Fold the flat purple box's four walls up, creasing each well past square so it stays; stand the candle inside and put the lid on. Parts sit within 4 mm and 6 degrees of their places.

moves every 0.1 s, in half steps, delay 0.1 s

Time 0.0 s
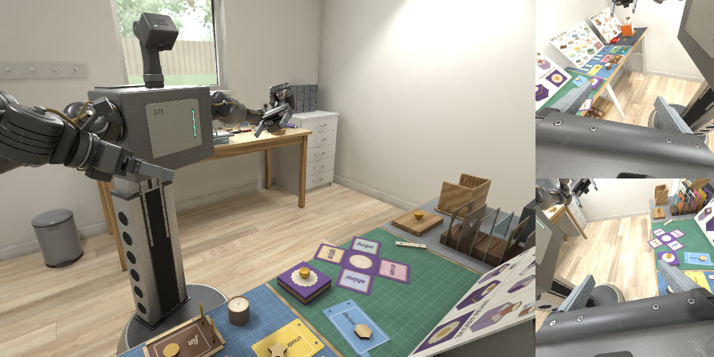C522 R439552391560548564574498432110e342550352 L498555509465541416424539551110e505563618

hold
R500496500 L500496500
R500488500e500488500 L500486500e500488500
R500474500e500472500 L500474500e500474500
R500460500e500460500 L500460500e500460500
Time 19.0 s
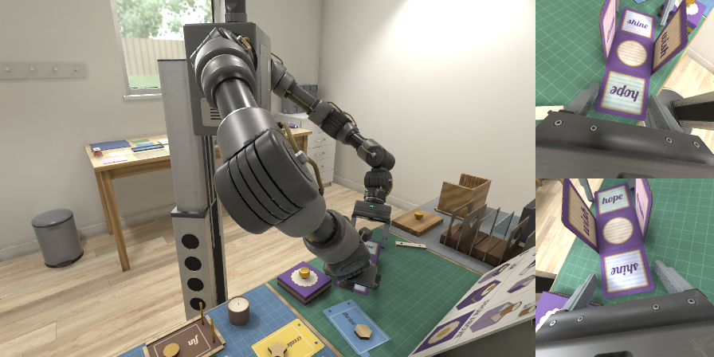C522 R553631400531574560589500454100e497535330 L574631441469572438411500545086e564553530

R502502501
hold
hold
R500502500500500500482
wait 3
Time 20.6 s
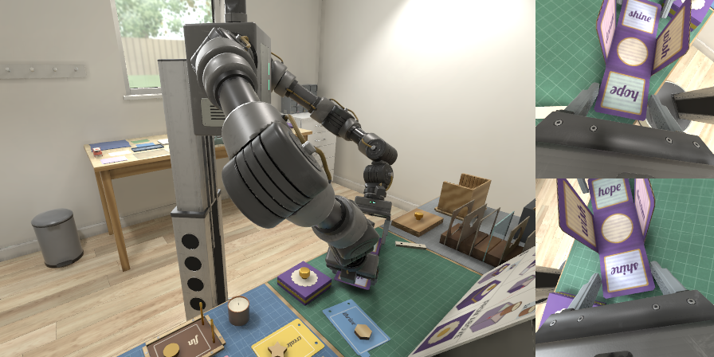C522 R553627400526582550589500454086e501531330 L574627441474581447410501544086e567549529

R509478516484500509500 L491478484518500492500
R510480519484500509500 L492480482518500492500
R510482519484498509500e549490516 L490482481518500492500
R508484518486498508500 L489484483517500494500
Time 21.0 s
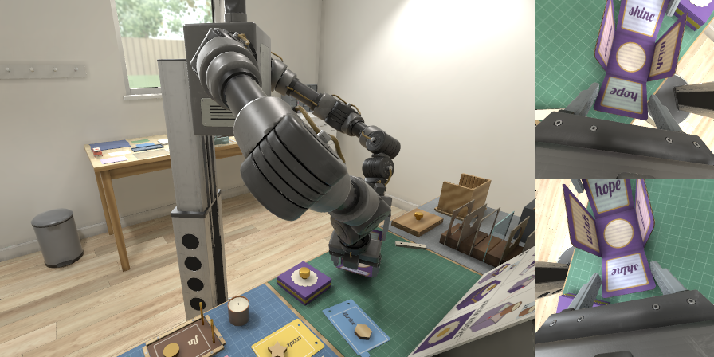C522 R554623403521589541589500454087e509530332 L573623438480589458410501544086e568544522

R507486515487498506500 L491488484515500495500
R506492513490500505500 L494492487510500495500
hold
L497498497
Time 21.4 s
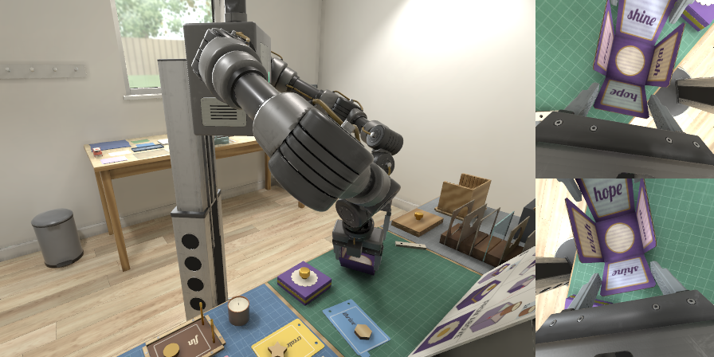C522 R556621405517593533589500454087e515529335 L571621436484593466410501545086e568540516

hold
hold
hold
R501500503503500499510 L500500500499500502510
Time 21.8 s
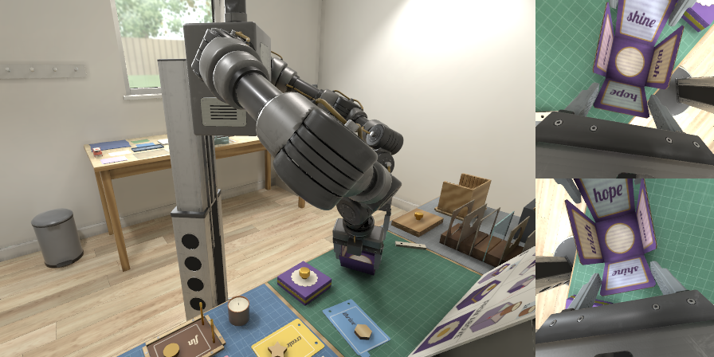C522 R556621405517593533589500454086e515529335 L571621435484593466410501544086e568540516

R501500503502500501509 L500500500499500502509
R500500500500500500500
hold
R496496494503500499500 L499494502497500501500
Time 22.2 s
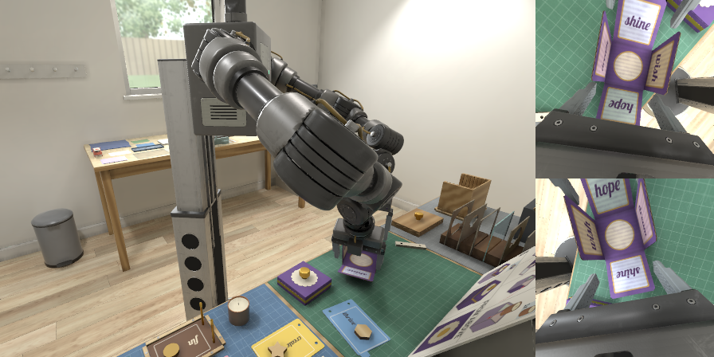C522 R556621406517593533589500454095e515529335 L571621435483593466410500544095e568540516

R490494486508500496500 L501484503494500504500
R483488470515500493500 L502468505486502508500
R474480456521500489500 L504450508479504511500
R471478451524500488500 L503446510477504511500
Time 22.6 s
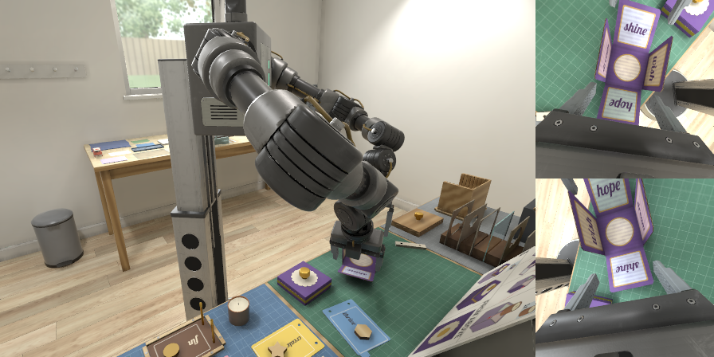C522 R553619400521589541589500454095e505526329 L572615436479589459411500546095e570540522

R477480459519500488500 L504454508479502509500
R488488476512500492500 L502472505486500508500
R495496490 L501488503
hold
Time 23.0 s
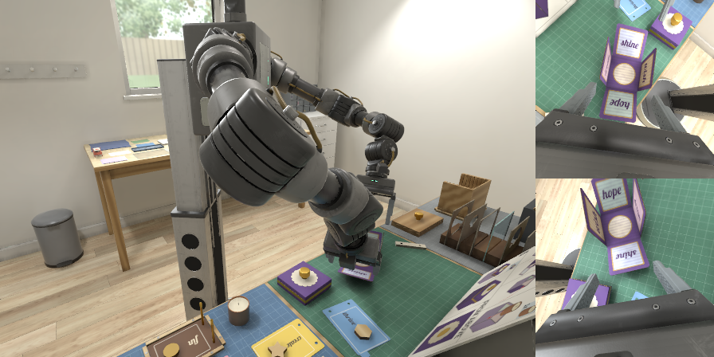C522 R550616395526583549589499454095e494523325 L572608437475583450411500546095e571540529

R500500500
hold
hold
L499500502
